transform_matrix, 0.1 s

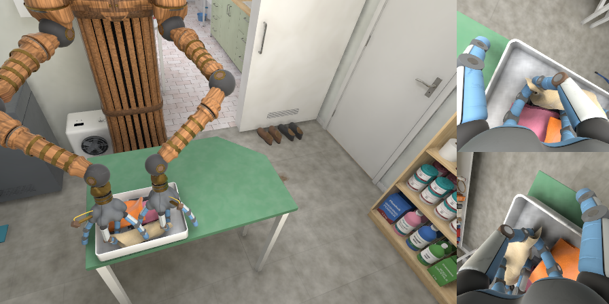R 825 -160 877, 37 0 -93, -89 28 -36, 1, tips 0 -10 176, 116 0 177, 0 10 174, -116 0 177. L 828 38 875, 37 0 -93, 89 -28 36, 2, tips 0 11 175, 115 0 177, 0 -10 174, -116 0 176. Base. Camera 1384 2 1860, -64 31 -70, 35 93 9
right matrix: -0.264 -0.890 0.372 0.825 -0.959 0.284 -0.001 -0.160 -0.105 -0.357 -0.928 0.877; gripper: 0.001; thumb: 0.000 -0.010 0.176; index: 0.116 0.000 0.177; middle: 0.000 0.010 0.174; ring: -0.116 0.000 0.177
left matrix: 0.264 0.889 0.373 0.828 0.959 -0.283 -0.003 0.038 0.103 0.359 -0.928 0.875; gripper: 0.002; thumb: 0.000 0.011 0.175; index: 0.115 0.000 0.177; middle: 0.000 -0.010 0.174; ring: -0.116 0.000 0.176
base: 0.000 0.000 0.000

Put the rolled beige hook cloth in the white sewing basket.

right matrix: -0.264 -0.890 0.372 0.825 -0.959 0.285 -0.001 -0.160 -0.105 -0.357 -0.928 0.877; gripper: 0.000; thumb: 0.000 -0.002 0.170; index: 0.117 0.000 0.176; middle: 0.000 -0.001 0.167; ring: -0.117 0.000 0.176
left matrix: 0.260 0.890 0.374 0.828 0.960 -0.281 0.000 0.039 0.105 0.359 -0.927 0.875; gripper: 0.000; thumb: 0.000 0.003 0.171; index: 0.117 0.000 0.177; middle: 0.000 0.002 0.166; ring: -0.117 0.000 0.176
